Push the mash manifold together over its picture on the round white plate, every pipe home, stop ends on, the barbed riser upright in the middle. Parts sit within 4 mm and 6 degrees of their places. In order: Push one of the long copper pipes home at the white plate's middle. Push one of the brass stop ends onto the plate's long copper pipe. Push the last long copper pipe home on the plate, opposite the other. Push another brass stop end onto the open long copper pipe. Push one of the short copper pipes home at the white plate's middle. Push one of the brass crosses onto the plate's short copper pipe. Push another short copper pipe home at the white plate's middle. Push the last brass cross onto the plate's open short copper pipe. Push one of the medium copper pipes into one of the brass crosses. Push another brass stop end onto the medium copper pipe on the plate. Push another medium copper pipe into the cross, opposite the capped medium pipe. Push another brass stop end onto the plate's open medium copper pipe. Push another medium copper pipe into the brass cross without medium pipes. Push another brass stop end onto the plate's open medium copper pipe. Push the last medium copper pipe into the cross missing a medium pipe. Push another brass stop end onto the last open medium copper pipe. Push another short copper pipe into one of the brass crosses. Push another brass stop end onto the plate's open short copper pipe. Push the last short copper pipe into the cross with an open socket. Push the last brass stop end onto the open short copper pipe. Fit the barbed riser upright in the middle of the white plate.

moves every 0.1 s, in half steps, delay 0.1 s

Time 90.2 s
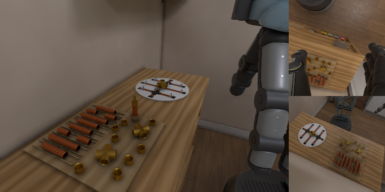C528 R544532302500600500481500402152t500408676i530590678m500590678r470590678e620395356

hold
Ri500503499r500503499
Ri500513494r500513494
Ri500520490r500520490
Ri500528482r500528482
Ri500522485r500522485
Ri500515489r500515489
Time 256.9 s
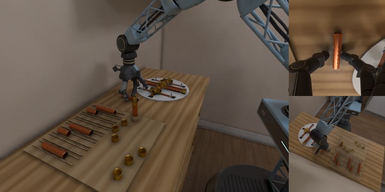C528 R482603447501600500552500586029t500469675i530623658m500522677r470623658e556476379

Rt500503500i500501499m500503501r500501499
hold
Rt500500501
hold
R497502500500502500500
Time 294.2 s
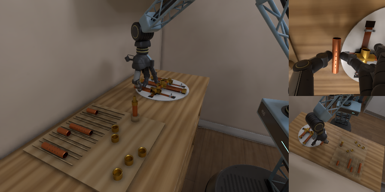C528 R501589452500600500553500585016t500477675i530601674m500517677r470603672e565466371

R599494572i500496501r500496502
R599494572502500499500r500496502e523480535
R601496570
R601494570
R600494573502498499500
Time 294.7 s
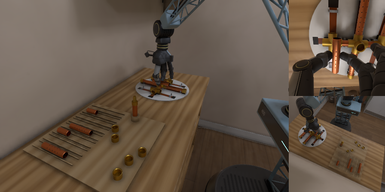C528 R527588470500600501552499585016t500477675i530594676m500517677r470595676e573460381

R600500573
R599508572
R590524564
R573542552502500499500
R548548534
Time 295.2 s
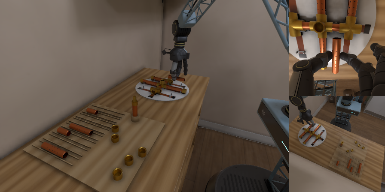C528 R554591489500600501551499586016t500477675i530594676m500517677r470595677e579458397

R525538518
R508520507502500499500
hold
hold
hold
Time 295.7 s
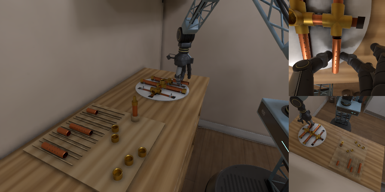C528 R559598493501600502551498586016t500477675i530594676m500517677r470595677e578460401

R500500497
R499504496499500496500
R497508497498502494500
R496514498498502494500
R500514500
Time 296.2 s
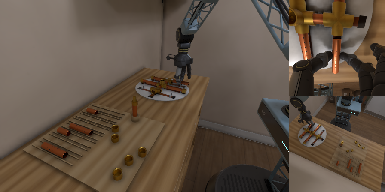C528 R559598492503600501552497586016t500477675i530594676m500517677r470595677e576461400

R498510501e490510500
R495504504e492508499
R489502506
R486500508501500502500
R483500508
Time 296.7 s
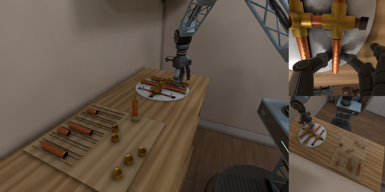C528 R558601493505600501552497585016t500477675i530594676m500517677r470595677e573464401

R483500508503500503500
R488500507
R494500505
R497500503
hold
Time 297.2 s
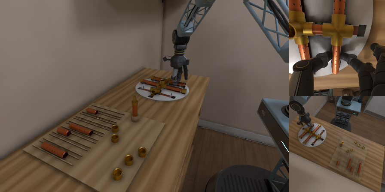C528 R554601495503600502552497585016t500477675i530594676m500517677r470595677e572465401

hold
R503500497
R508500494
R515500490
R518500488
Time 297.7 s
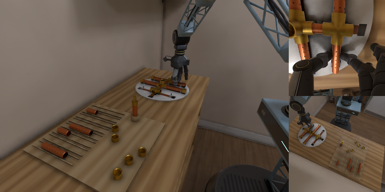C528 R556601494503600502552497585016t500478675i530594676m500517677r470595677e573464401

R517500489
R512498493
R506498495
hold
hold
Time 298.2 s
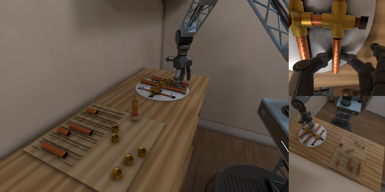C528 R559601493503600502552497585016t500478675i530594676m500517677r470595677e575462400

R500498500496500498500
R500496500495500497500
R497496503
R493498503499500498500
R489498506
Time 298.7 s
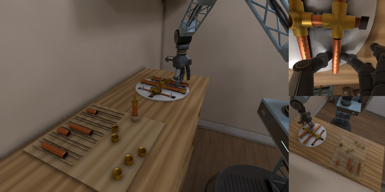C528 R558600493505600500552498585016t500478675i530594676m500517677r470595677e573463401

R485500510
R485500510501500502500
R485502510503500503500
R488500507
hold
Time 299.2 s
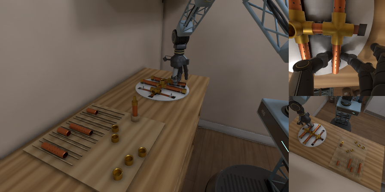C528 R555600495504600500552498585016t500478675i530594676m500517677r470595677e572465402

R496500501
hold
hold
hold
R503498497
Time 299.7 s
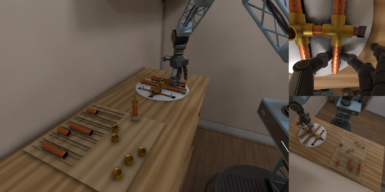C528 R554601495504600501552498585016t500478675i530594676m500517677r470595677e572465402

R507498497
R514498492
R518500488
R518500488
R514498492
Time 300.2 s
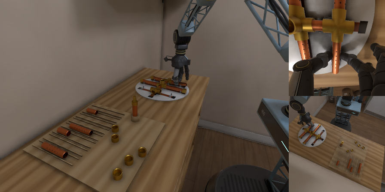C528 R557601493504600501552498585016t500478675i530594676m500517677r470595677e573464402

hold
hold
hold
R503500500
R503500500499502498500
R498500501
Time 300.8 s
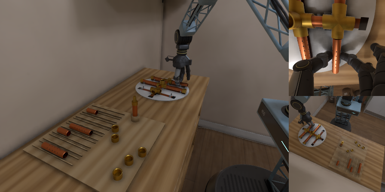C528 R558600493504600501552498585016t500478675i530594676m500517677r470595677e574463401

R493500503
R489500506
R486500508501500502500
R483500511
R485500510503500503500
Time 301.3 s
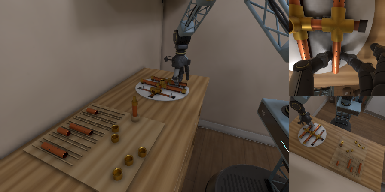C528 R556601494504600500553498585016t500478675i530594676m500517677r470595677e573464402

R488502507
R493500503
hold
hold
Rt500506498m500490496
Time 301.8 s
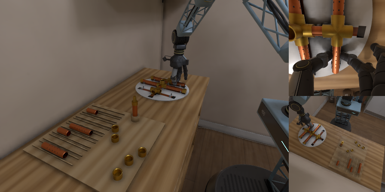C528 R554601496503600501553497585016t500478675i530594676m500517677r470595677e572465402

Rt500502499m500496499
Rt500499500m500501500
hold
Rt500499500m500501500
Rt500499500
Rt500496500i500504498m500504500r500504498
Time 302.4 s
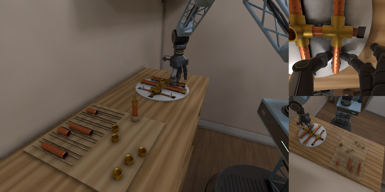C528 R554601496503600501553497585020t500476675i530594676m500520678r470595677e572465402

Rt500498500i500506498m500503500r500505497
R500490500t500495500i500508496m500506500r500508496
R500476500t500493500i500514492m500507500r500516491
R500452500t500494500i500516490m500507500r500516490e513482482
R500430500t500497500i500515491r500516489e523474474
R497412497501498502500i500511493r500513490e532466469
